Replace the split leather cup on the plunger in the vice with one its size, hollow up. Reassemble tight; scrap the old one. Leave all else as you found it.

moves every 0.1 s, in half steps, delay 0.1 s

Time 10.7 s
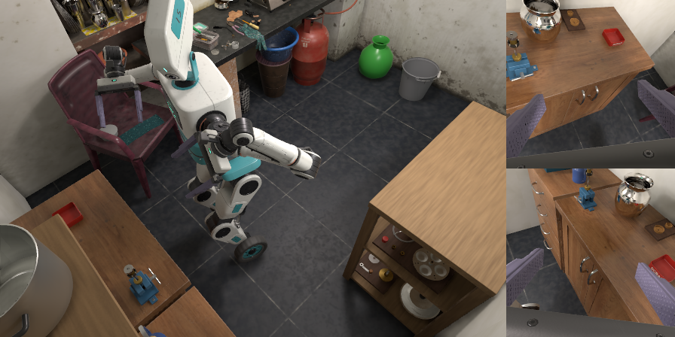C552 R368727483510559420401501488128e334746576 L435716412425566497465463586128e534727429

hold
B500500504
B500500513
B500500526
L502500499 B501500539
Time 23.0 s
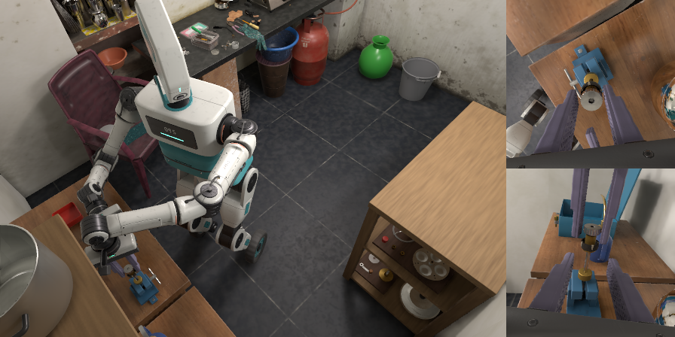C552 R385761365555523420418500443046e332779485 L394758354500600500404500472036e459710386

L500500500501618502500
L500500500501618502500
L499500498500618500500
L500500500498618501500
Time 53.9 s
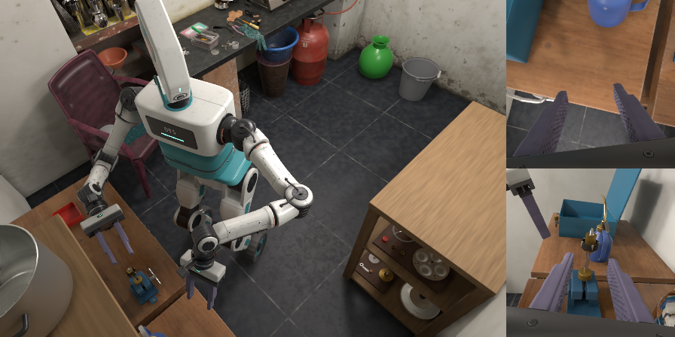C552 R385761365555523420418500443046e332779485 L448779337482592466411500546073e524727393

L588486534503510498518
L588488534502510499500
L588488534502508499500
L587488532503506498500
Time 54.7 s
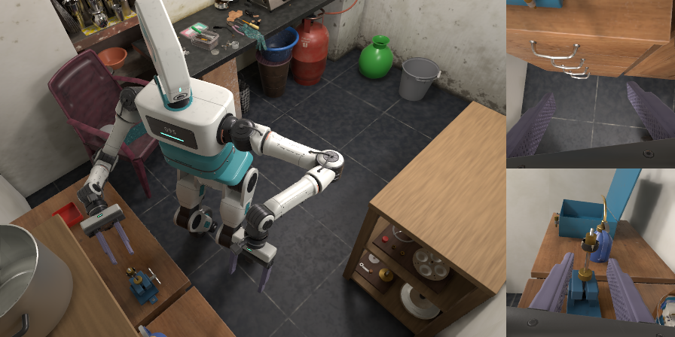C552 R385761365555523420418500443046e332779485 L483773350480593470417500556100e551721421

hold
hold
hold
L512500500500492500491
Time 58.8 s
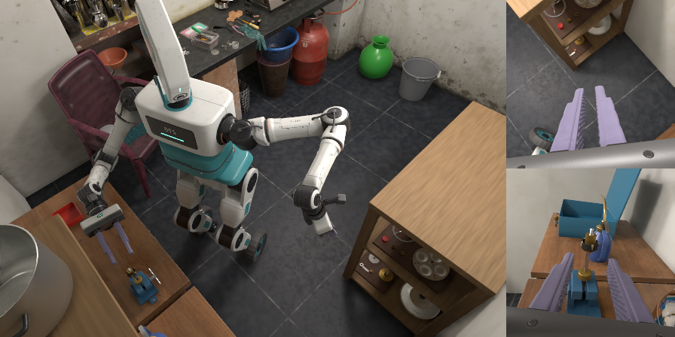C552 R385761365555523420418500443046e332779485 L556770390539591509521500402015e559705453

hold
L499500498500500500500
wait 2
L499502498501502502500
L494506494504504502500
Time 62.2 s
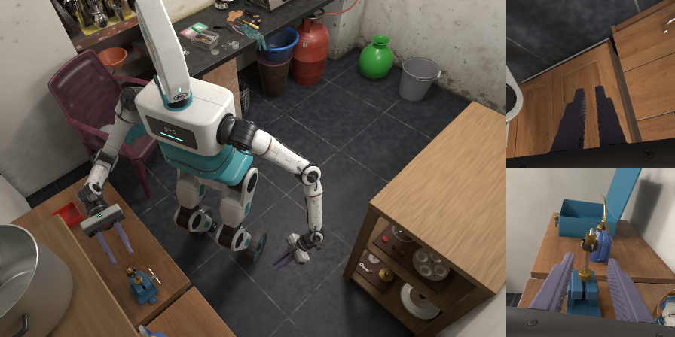C552 R385761365555523420418500443046e332779485 L509890410435571473535498407015e541773455

L583550574515456482500
L570538568513466483500
L556528555511474487500
L536516537507482491500
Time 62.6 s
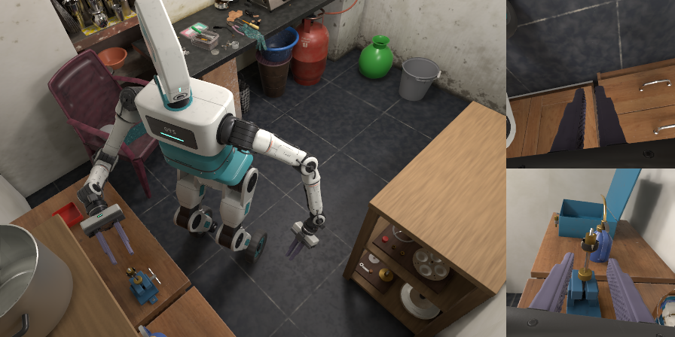C552 R385761365555523420418500443046e332779485 L526900425455582464562500421015e540774468

L518508519504492495500
L505502504
hold
hold
L487498522500518500500
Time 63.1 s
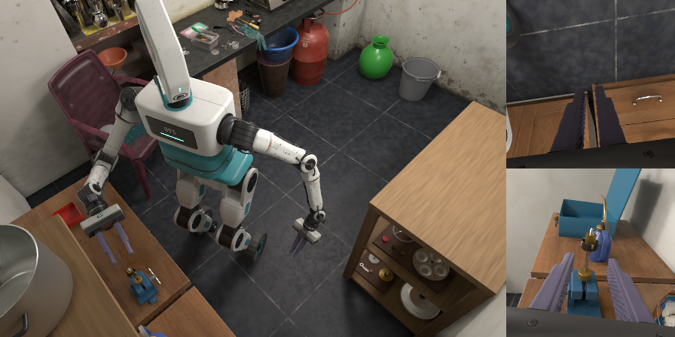C552 R385761365555523420418500443046e332779485 L530901429459584464566500425015e539774471

L476496547500536500500
L473494565500548500500
L473494576500554500500
L477492583500558500500
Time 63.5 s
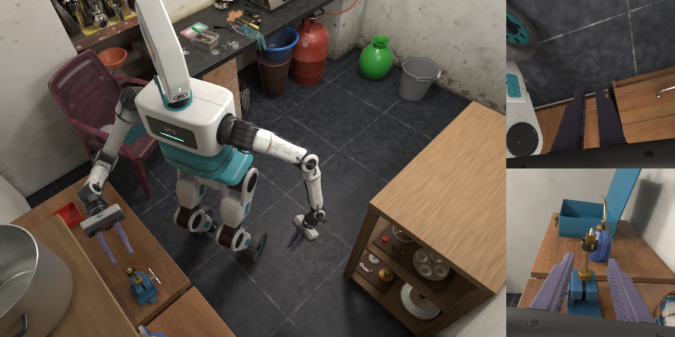C552 R385761365555523420418500443046e332779485 L526901437452584474548500412015e541773471

L484492586500560500500
L492494588500560500500
L501494588501558502500
L511492589501558502500
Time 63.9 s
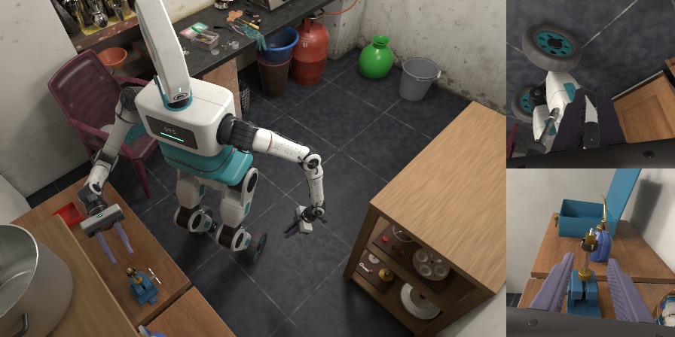C552 R385761365555523420418500443046e332779485 L522899456446584497505499400015e543770471

L520492588500558500500
L528492586500560500500
L532494581502558499500
L531494568502548499500
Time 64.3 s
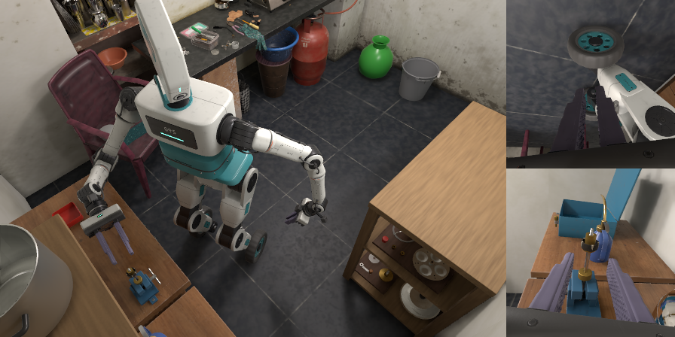C552 R385761365555523420418500443046e332779485 L526898475450584520461499408015e545768469

L528496551500538500500
L516498528500522500500
hold
hold
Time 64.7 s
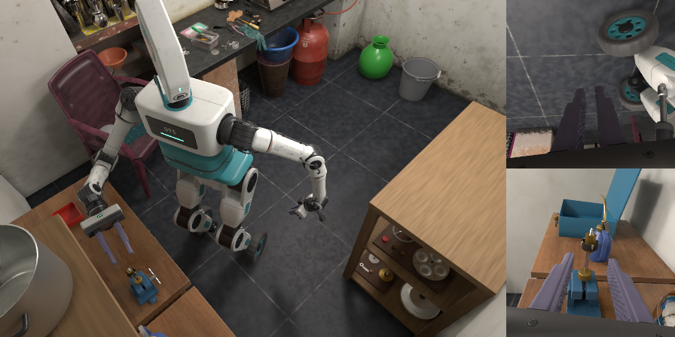C552 R385761365555523420418500443046e332779485 L532897487458584534437499423015e546766468

L499500498
L499500498500502500540
L493502497501518502540
L484506493503536501540
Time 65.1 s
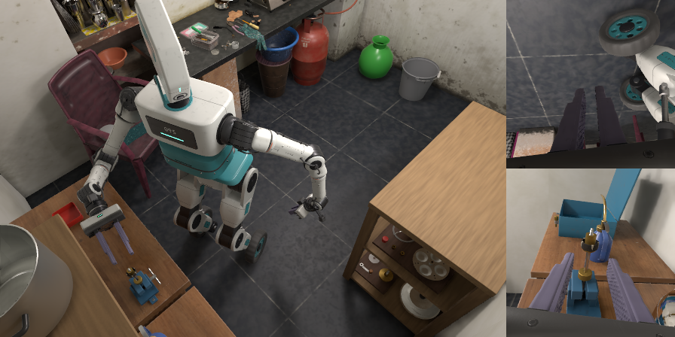C552 R385761365555523420418500443046e332779485 L532897487458584534436500423015e546766468

L483508487503550501540
L485506483504558502540
L490506476504562502540
L495508468504562502527
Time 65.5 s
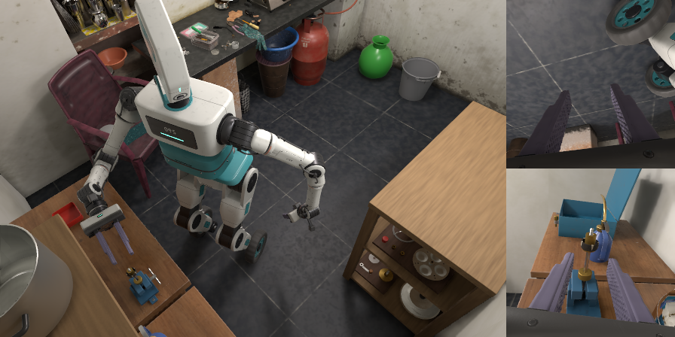C552 R385761365555523420418500443046e332779485 L528898484472583548414500450063e546767457

L501508458503562501500e478520451
L505508450504562500500
L506508440504562500500
L509508429504562500500
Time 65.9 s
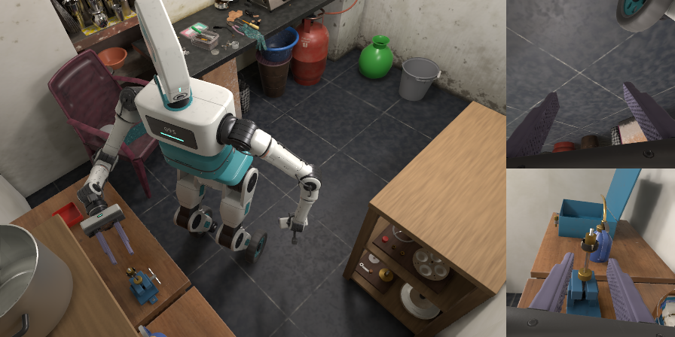C552 R385761365555523420418500443046e332779485 L528900475497581558400500494090e541771445

L509506418503562498500
L507508410503562498500
L504508400503562498500
L500508391502562499500
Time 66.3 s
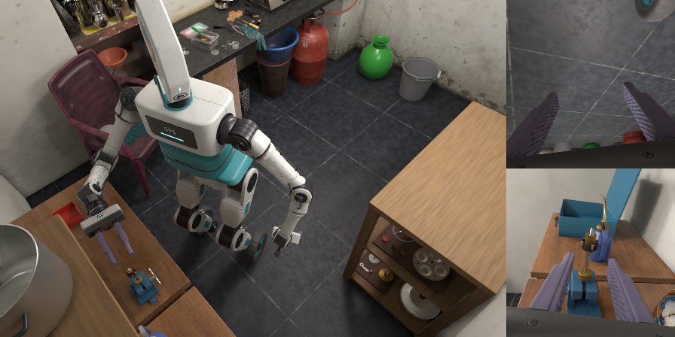C552 R385761365555523420418500443046e332779485 L530901458525580555409500541090e533776435

L497508381502562499500
L491508375502560496500
L484506372502558496500
L481506374501556497500
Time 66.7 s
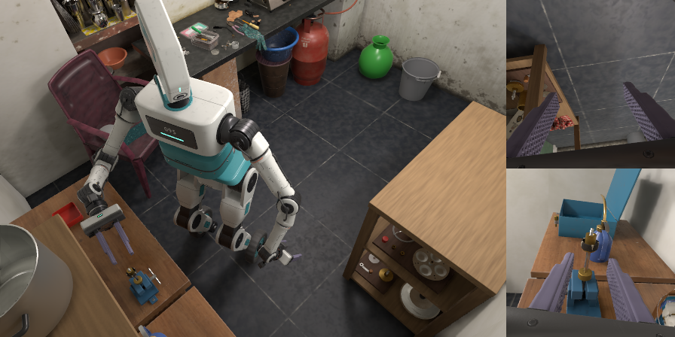C552 R385761365555523420418500443046e332779485 L529903432548578540437500577090e520782426

L480506391501546497500
L481504418499534498500
L490502455499520498500
hold
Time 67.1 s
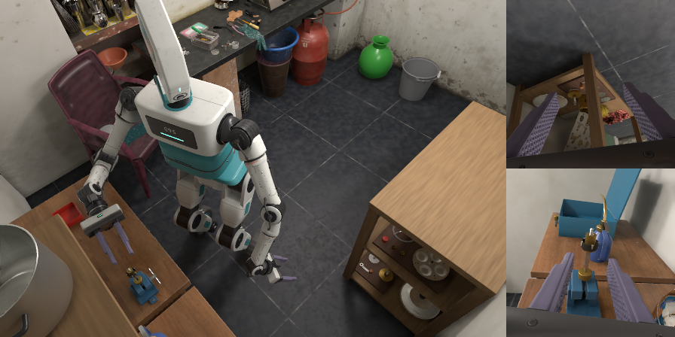C552 R385761365555523420418500443046e332779485 L525904409560577522467500594090e506785421

hold
hold
hold
L500500500
L489500509499490503500
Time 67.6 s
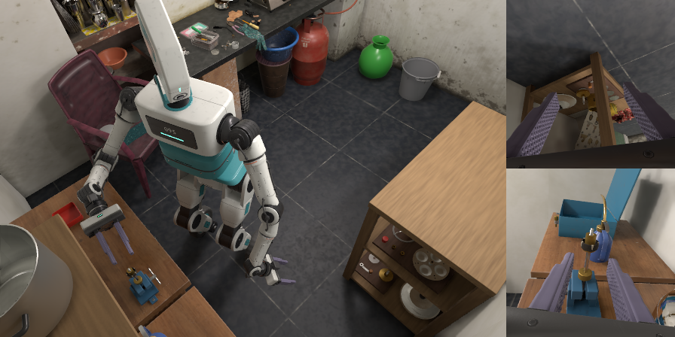C552 R385761365555523420418500443046e332779485 L525904407562576519470500595090e504785420

L467500522498472504500
L446500534497456507500
L427502538497446507500
L418500535497442507500
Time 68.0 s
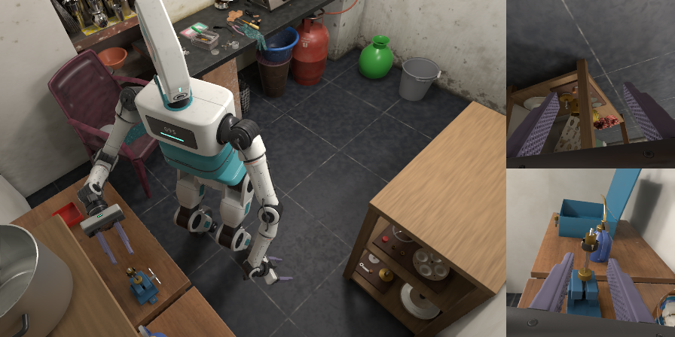C552 R385761365555523420418500443046e332779485 L518904411555579529453500588090e504785420

L410500528495440508500
L408498517494440506500
L403498509493440504500
L401498498491440505500
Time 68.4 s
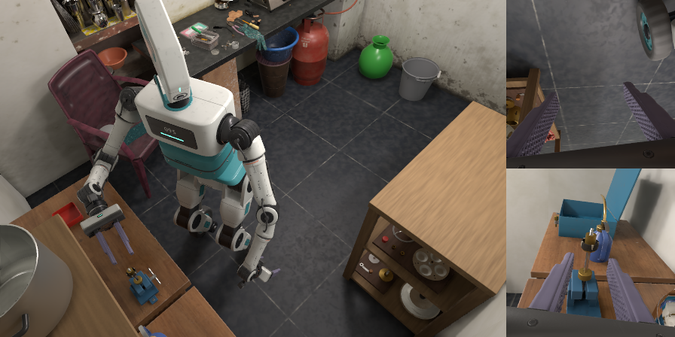C552 R385761365555523420418500443046e332779485 L499904417533582546419500559090e501786420

L402500488490440503500
L403498478492440502500
L404498471492440502500
L415498467491446501500
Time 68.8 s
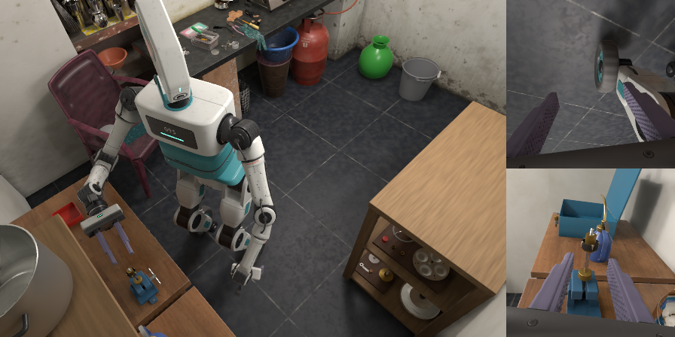C552 R385761365555523420418500443046e332779485 L477904415509586551401500516090e498787420

L430498469493454500500
L453498476496470500500
L481500488498486501500
hold
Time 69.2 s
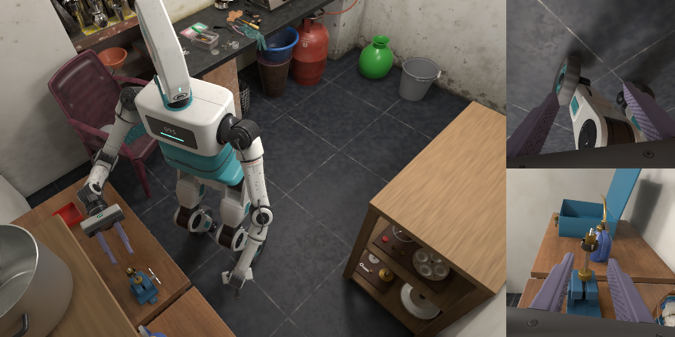C552 R385761365555523420418500443046e332779485 L462903409492588547402500483090e495787419

hold
hold
L503472489494508501460e548492506
L506442478486514504460
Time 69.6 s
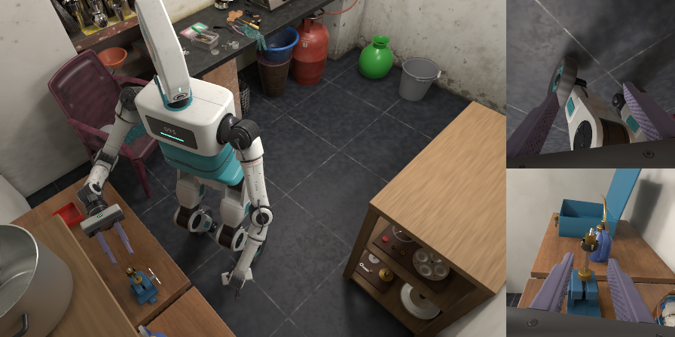C552 R385761365555523420418500443046e332779485 L462903408491588546402500481090e494787419

L511418472481516504460
L511402472482518506500
L511388472482520506460
L511380475482520506470
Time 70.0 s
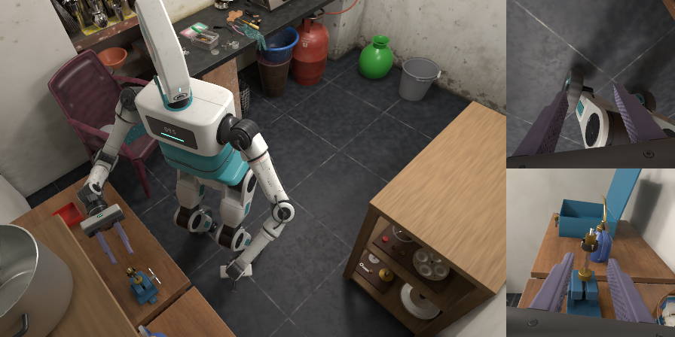C552 R385761365555522420418500443046e332779485 L464883402493594534400494495053e515780419

L511376475481520507500
L507374477482518506500
L506374478481518504500
L503372477481518504500
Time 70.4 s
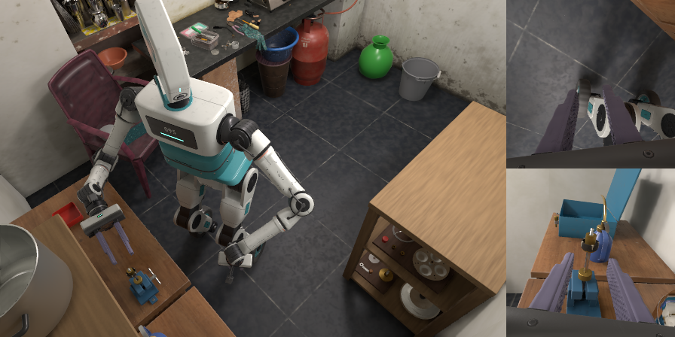C552 R385761365555522420418500443046e332779485 L465856397493598520401491510034e531765416

L498372478484518505500
L494372478484518505500
L488372477484518505500
L483374475484518505500
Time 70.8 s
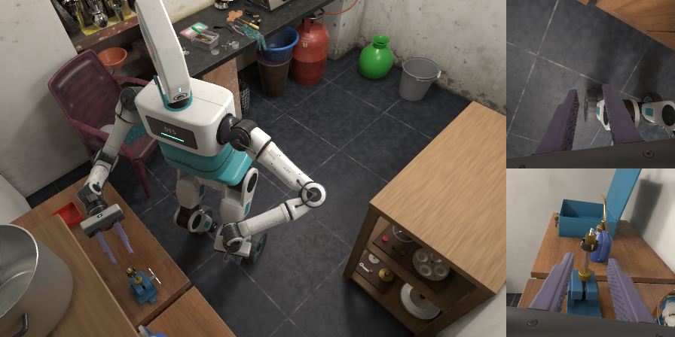C552 R385761365555523420418500443046e332779485 L465829392491599507404490524034e539751414

L477374474482518506500
L472376472481518504500
L464378470481518504500
L455380467484518505500
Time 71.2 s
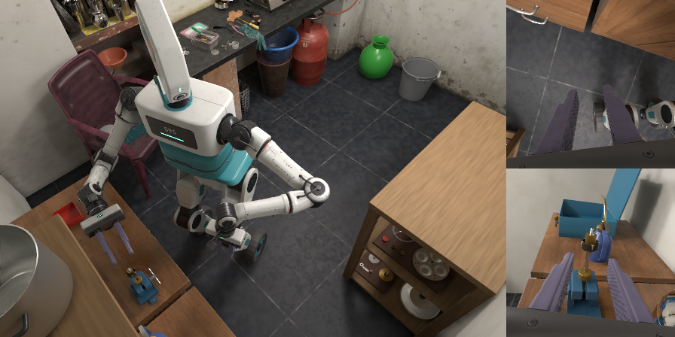C552 R385761365555523420418500443046e332779485 L460801386488599494408491538034e540743411

L447384462484518505500
L436390459482518506500e434494439
L426398458482518506500e432464436
L420404455481518504500e433438438
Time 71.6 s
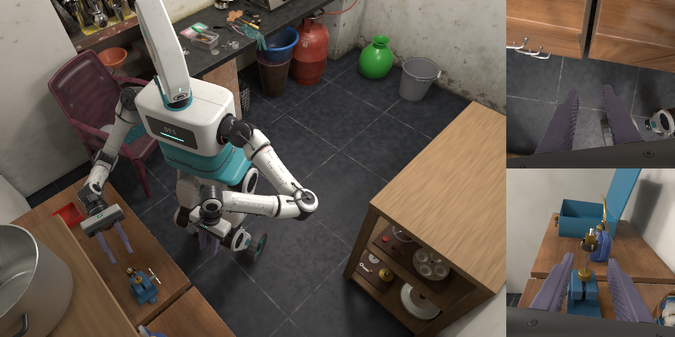C552 R385761365555523420418500443046e332779485 L447777378482597483414493551034e529743400

L411412453481516504500e427434443
L403422451484514505500e418440451
L395434448487512505500e413456459
L389446447487510505500
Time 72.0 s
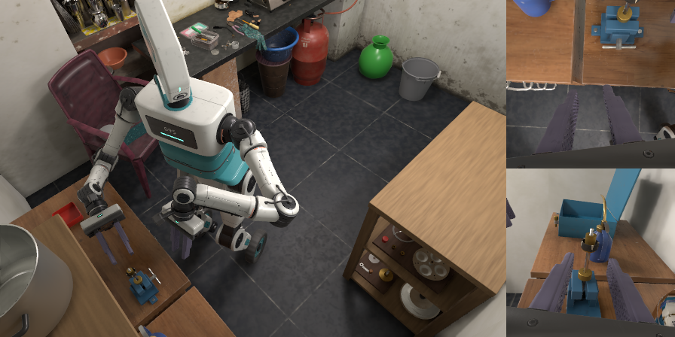C552 R385761365555523420418500443046e332779485 L427758367478594474421498561034e512730387

L386460449490508503500
L383474451
L393486457497502502500
L415492467
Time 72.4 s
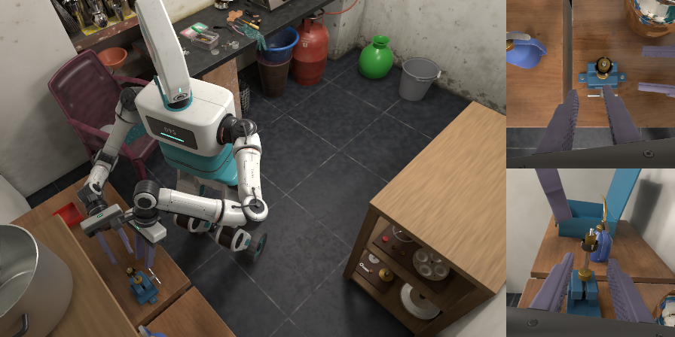C552 R385761365555523420418500443046e332779485 L403751357475592471424500565034e489723382

L447496478
L478498490
hold
hold
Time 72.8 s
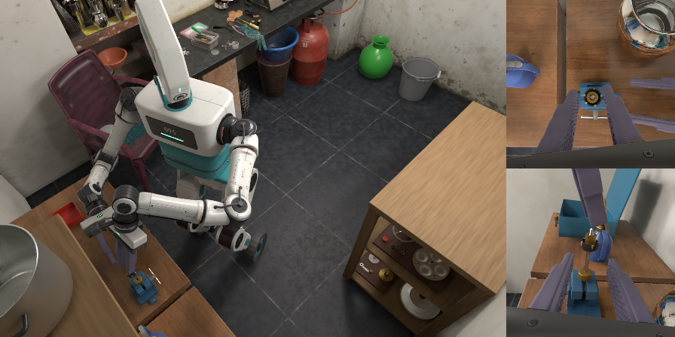C552 R385761365555523420418500443046e332779485 L393750353475592470424501565034e477721382

L500502500
hold
R502500496 L500504500500500500496
R515504482 L500518500
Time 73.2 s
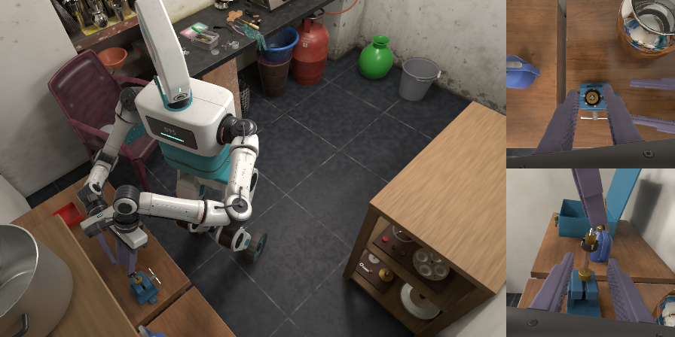C552 R385761365555523420418500443046e332779485 L393750353474592470424500565034e477721382

R530508464 L500534500
R534510456 L501536497
R533510457 L501528497501500502470
R526508466 L498516501
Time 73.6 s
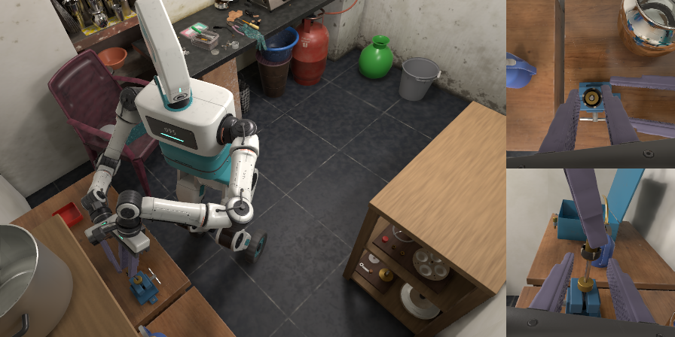C552 R391762358556522420418500443046e336779479 L393756353474592470424500565020e478724382

R520506474
R510504485
hold
hold
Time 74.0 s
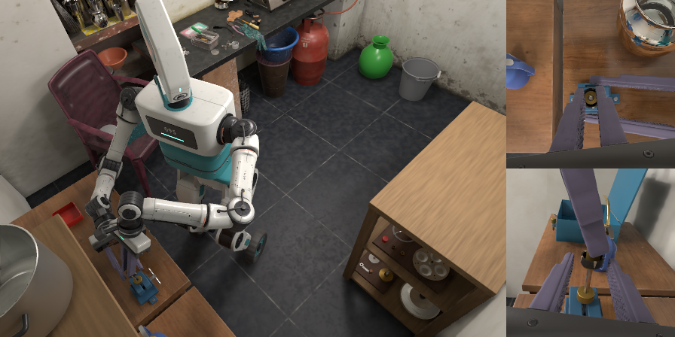C552 R394764353555523420418500443046e340778474 L393757353473592470424499565016e479725382

R500500500500500500460
R500502500500500500460
R500502500500500500460
hold
R499500498500500500460
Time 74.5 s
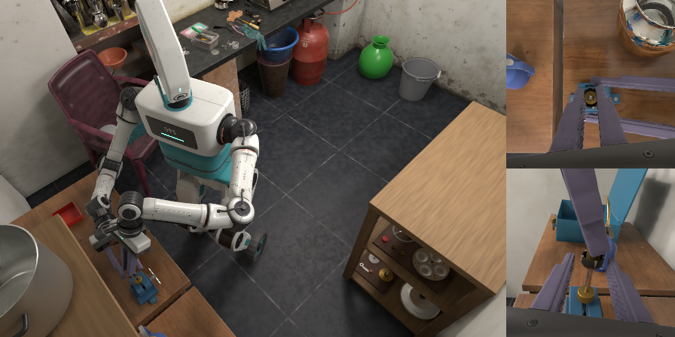C552 R394764353555522420418500443034e340778474 L393757353473592470424500565016e479725382

R500500500500500500471
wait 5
L502500499
L502492499
L500476500
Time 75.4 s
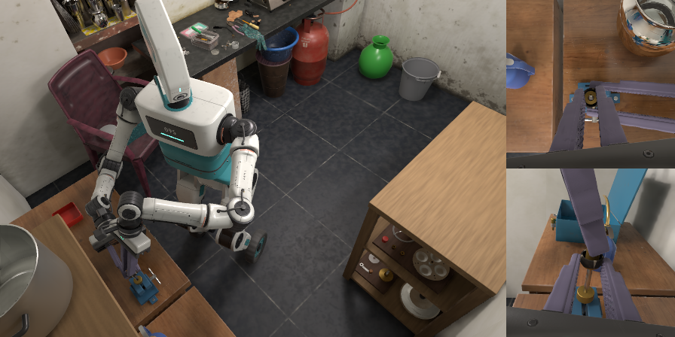C552 R394764353555522420418500443029e340778474 L393756353474592470424499565016e479725382

L500462500
L500458500
L500464500
L500478500
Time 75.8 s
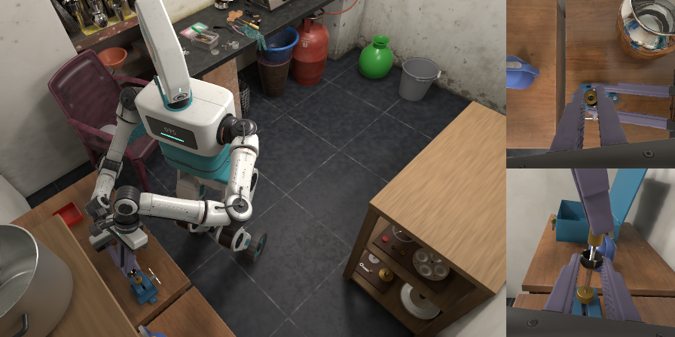C552 R394764353555522420418500443029e340778474 L393749353474592470424499565016e478721382

hold
hold
hold
L525498487
L554494470
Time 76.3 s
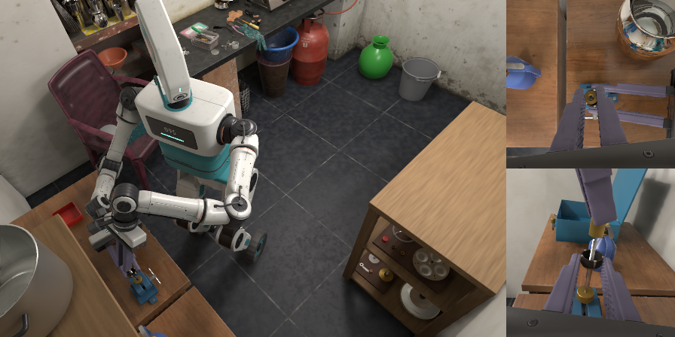C552 R394764353555522420418500443029e340778474 L393747353474592470424499565016e477720382

L579492457500500500500
R502498499 L590494451
R500480500 L595494448
R500460500 L593494449
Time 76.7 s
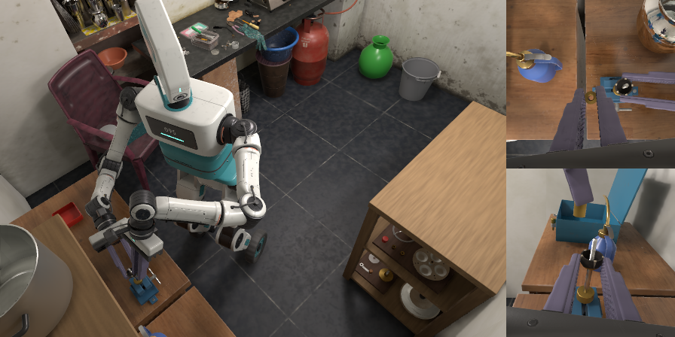C552 R394764353555522420418500443029e340778474 L408746345474592470424500565016e490720382

R498452501 L576494459
R491454505504502500500 L553496471
R463472527513514499500 L527498486
R432486550520524498500 L510500497
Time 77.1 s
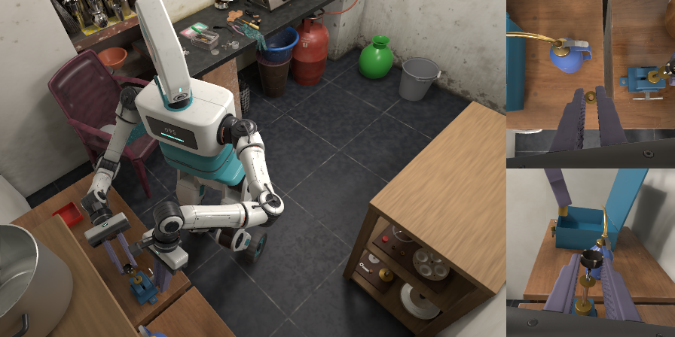C552 R394755354555524420417501444029e338775471 L425744335474592470424499565016e501721383

R417502563525530499500
R412506564528532500500
R411508565530532499500e469492530
R410510568531532498500
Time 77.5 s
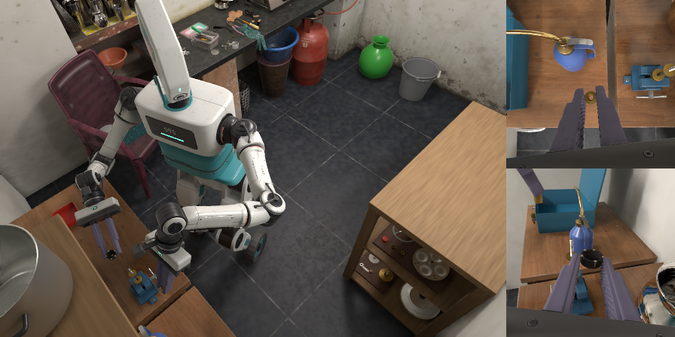C552 R377753366537537415407509463028e331774478 L426745335474592470424500565016e502721384

R411514569531534498500
R411516569530534499500
R412520571531532500500
R412524571531532500500
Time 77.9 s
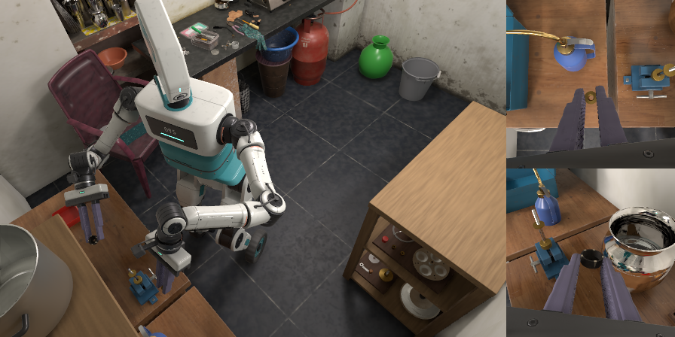C552 R358756381517555418402516490028e324771485 L426745335474592470424500565016e502721384

R415528572530532499500
R416532571530532499500
R416536571530532499500e464470538
R417538572530532499500e454456548
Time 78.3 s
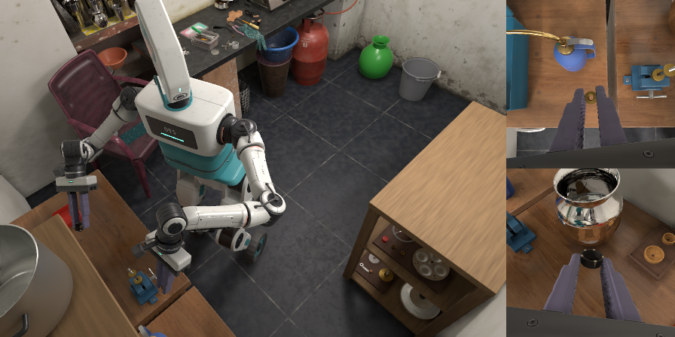C552 R339761396499571430403516518028e317767491 L426745335474592470424500565016e502721384

R417538572530530499500e449440558
R419538571530530499500e457444556
R419538571527532498500e470450551
R421540570527532498500e476458547
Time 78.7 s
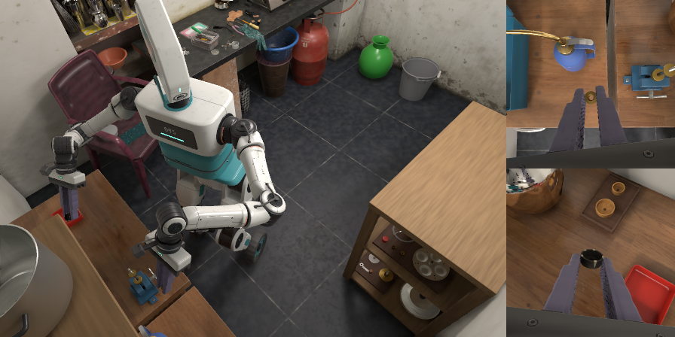C552 R321770412486585449410511543028e307756503 L426744335474592470424500565016e502721384

R428542566525528499500e484468540
R437544558523524500500e486470536
R461544537514516501500e493480527
R484540516
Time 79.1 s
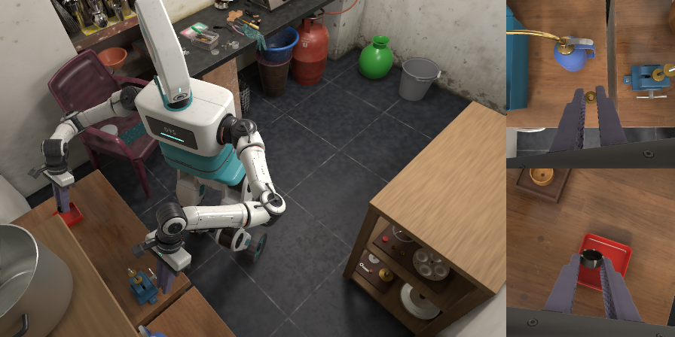C552 R305779426478593470422502562028e303748513 L426745335474592470424500565016e502721384

R496526505502500499500
R500508500502500499500
hold
hold
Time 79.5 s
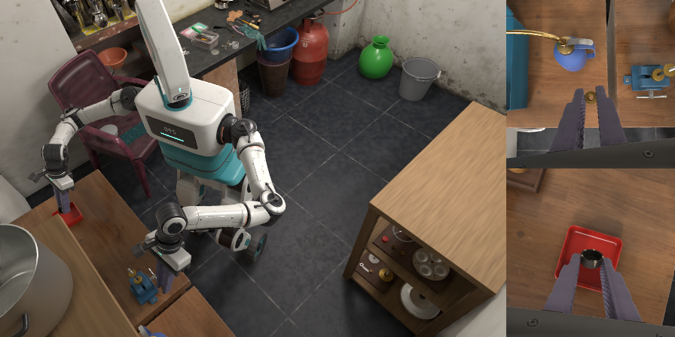C552 R303785429477594473424500565028e303748516 L426745335474592470424500565016e502721384

R498516497
R499532494498500501500
R500536496
R499532498
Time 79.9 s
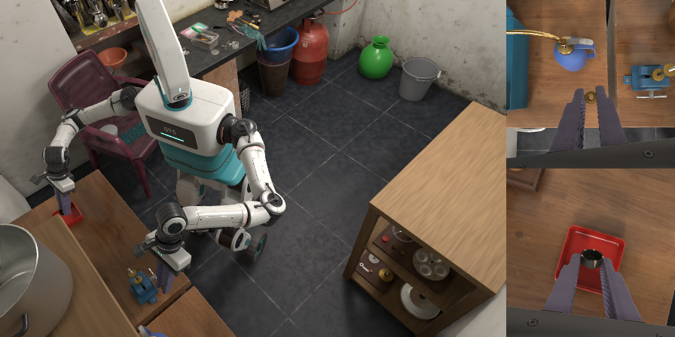C552 R303788428477593473424500565028e303749516 L426745335474592470424500565016e502721384

R498530501
R498528501
R500516500
R500506500500500500510
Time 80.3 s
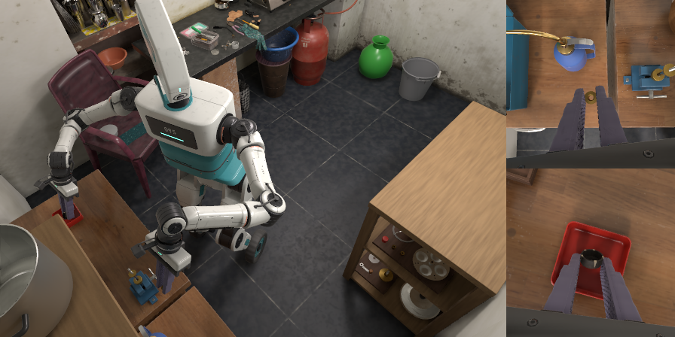C552 R303795428477593472424500565028e304750518 L426745335474592470424500565016e502721384

R500500500500500500509
hold
hold
hold
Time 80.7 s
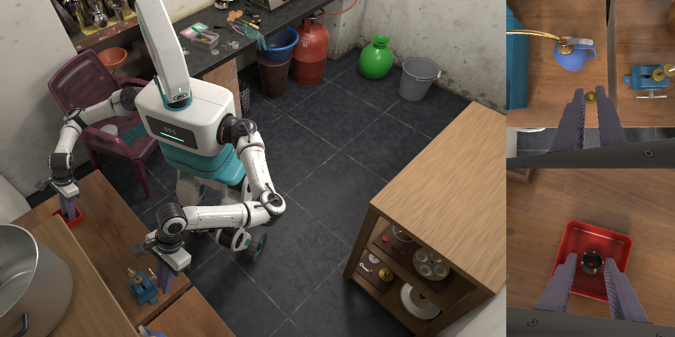C552 R303795428477593472424500565038e304751518 L426745335474592470424500565016e502721384

hold
hold
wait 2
R500476500
R500454496500498500500
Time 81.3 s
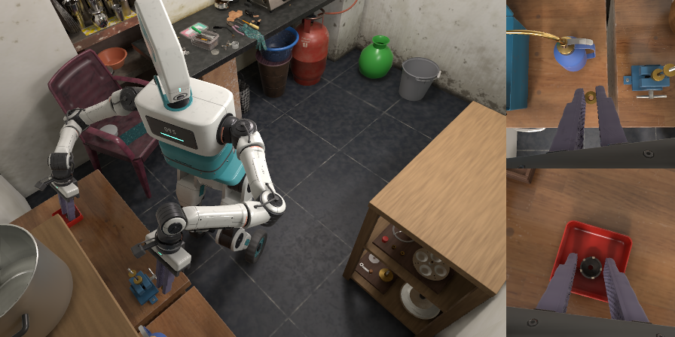C552 R303795428477593473424500565037e304751518 L426745335474592470424500565016e502721384

R496450470498496501500
R491456438497494502503
R486470410496490505500
R484482395494490506511
